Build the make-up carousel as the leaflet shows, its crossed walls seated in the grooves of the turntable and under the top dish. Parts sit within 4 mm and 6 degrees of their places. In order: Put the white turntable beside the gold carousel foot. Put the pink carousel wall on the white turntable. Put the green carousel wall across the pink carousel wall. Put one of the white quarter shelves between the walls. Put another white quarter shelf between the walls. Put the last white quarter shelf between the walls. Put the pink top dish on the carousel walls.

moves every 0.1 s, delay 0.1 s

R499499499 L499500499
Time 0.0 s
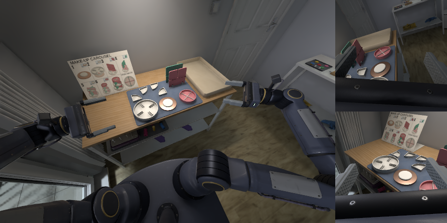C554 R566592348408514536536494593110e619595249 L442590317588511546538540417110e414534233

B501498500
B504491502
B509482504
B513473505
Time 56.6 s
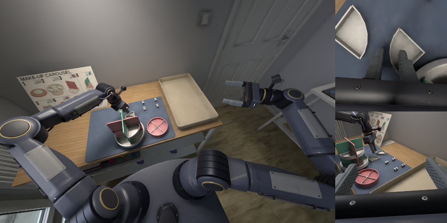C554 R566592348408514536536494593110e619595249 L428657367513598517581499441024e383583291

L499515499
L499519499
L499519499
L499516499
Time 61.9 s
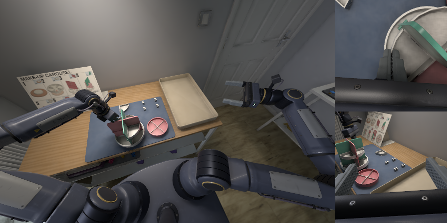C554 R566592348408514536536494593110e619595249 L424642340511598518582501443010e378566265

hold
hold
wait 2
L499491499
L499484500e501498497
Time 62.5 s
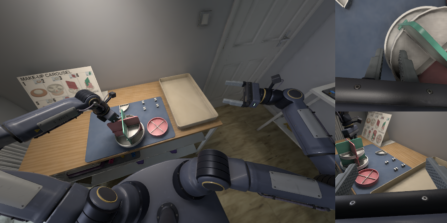C554 R566592348408514536536494593110e619595249 L424642340511598517582501443024e378565264

L498482508500498500500
L496487519500495500500
L494496534500490500500
L494507544500487500500
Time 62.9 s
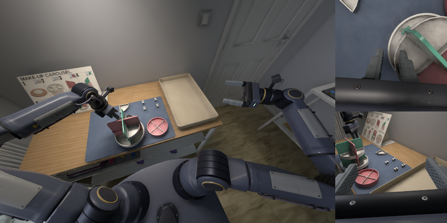C554 R566592348408514536536494593110e619595249 L423636346510598518585501447024e380566270

L496516549500486500500
L499523550500485500500
L501528548501484500500
L503530546501484500500
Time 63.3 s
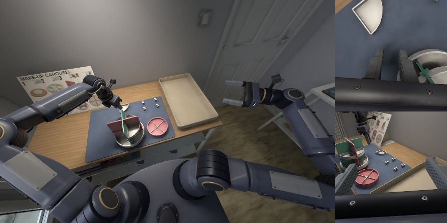C554 R566592348408514536536494593110e619595249 L422642365507598518593500464024e384573284

L503527540501486500500
L503523532501488500500
L502516522501491500500
L501510513501495500500
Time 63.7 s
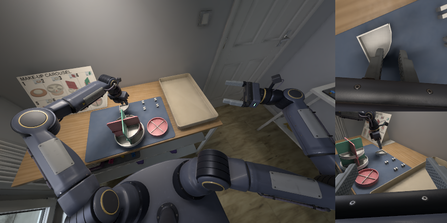C554 R566592348408514536536494593110e619595249 L424655383503598520599500486024e394584301

L500504506501498500500
hold
hold
hold
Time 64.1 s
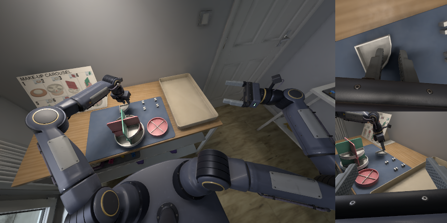C554 R566592348408514536536494593110e619595249 L424657386502598520599500489024e395585302

L499503499
L499508499
L499514499
L499518499
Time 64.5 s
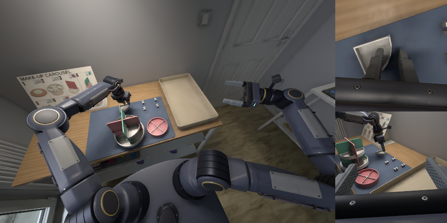C554 R566592348408514536536494593110e619595249 L424660386502598521599500489024e394587303

L500519499
L500516499
L500510499
L500505499
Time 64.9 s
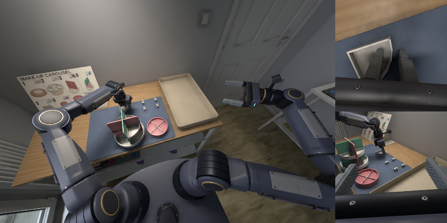C554 R566592348408514536536494593110e619595249 L424667386502598520599500489024e394590304

hold
hold
L499499499
hold
L499499499500499500476
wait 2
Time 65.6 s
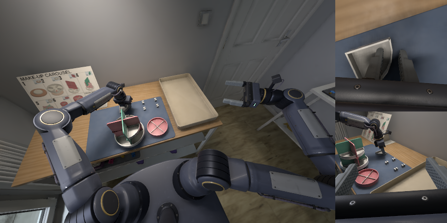C554 R566592348408514536536494593110e619595249 L424668386502598520599500490024e394590304

hold
hold
hold
hold
